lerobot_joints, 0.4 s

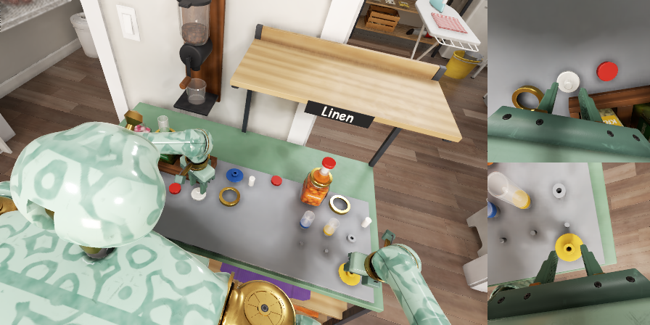R joints 87 107 -93 119 100 -69 33, 357 -516 64, 26 0 -96, 0 -100 0, 44. L joints 82 14 -77 94 114 -123 -87, 479 18 64, 0 0 -100, 43 90 0, 40. Torso joints 257. Base. Camera -1 -193 802, 65 10 -75, 27 -96 11
{"right_j1.pos": 87.1, "right_j2.pos": 107.3, "right_j3.pos": -93.1, "right_j4.pos": 119.4, "right_j5.pos": 100.5, "right_j6.pos": -68.9, "right_j7.pos": 33.3, "right_grip.pos": 40, "left_j1.pos": 81.6, "left_j2.pos": 14.0, "left_j3.pos": -77.1, "left_j4.pos": 93.9, "left_j5.pos": 113.6, "left_j6.pos": -122.6, "left_j7.pos": -87.1, "left_grip.pos": 36, "t1.pos": 256.7, "forward.pos": 0.0, "left.pos": 0.0, "turn_left.pos": 0.0}

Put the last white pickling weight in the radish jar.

{"right_j1.pos": 86.4, "right_j2.pos": 106.5, "right_j3.pos": -94.0, "right_j4.pos": 119.3, "right_j5.pos": 98.2, "right_j6.pos": -67.5, "right_j7.pos": 34.2, "right_grip.pos": 40, "left_j1.pos": 80.3, "left_j2.pos": 13.9, "left_j3.pos": -77.2, "left_j4.pos": 93.7, "left_j5.pos": 112.0, "left_j6.pos": -121.9, "left_j7.pos": -87.7, "left_grip.pos": 36, "t1.pos": 256.8, "forward.pos": 0.0, "left.pos": -0.2, "turn_left.pos": 0.0}
